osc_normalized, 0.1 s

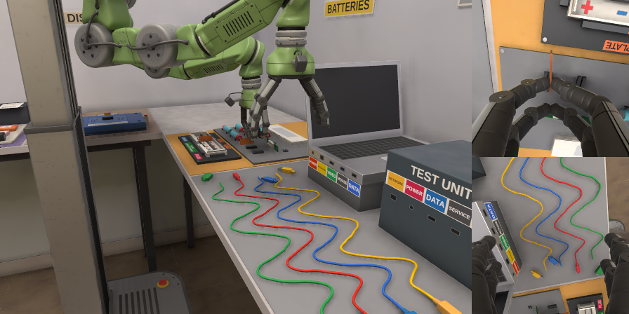R 392 -470 185, 0 0 -100, -98 19 0, 126, tips 18 -74 147, 18 74 147, -18 74 147, -18 -74 147. L 454 -124 58, 9 1 -100, -13 99 0, 0, tips 18 6 147, 18 -7 147, -18 -5 146, -18 7 146. Base. Camera 70 -1122 356, 29 90 -33, 95 -31 -1

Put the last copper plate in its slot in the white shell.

[-0.001, 0.002, 0.001, 0.000, 0.000, 0.000, -1.00, 0.000, 0.000, 0.000, 0.000, 0.000, 0.000, 0.000, 0.000, 0.000, 0.000, 0.000, 0.000, -0.117, 0.114, -0.003, 0.001, 0.025, -0.042, 1.00, 0.000, 0.000, 0.000, 0.000, 0.000, 0.000, 0.000, 0.000, 0.000, 0.000, 0.000, 0.000, 0.000, 0.000, 0.000]
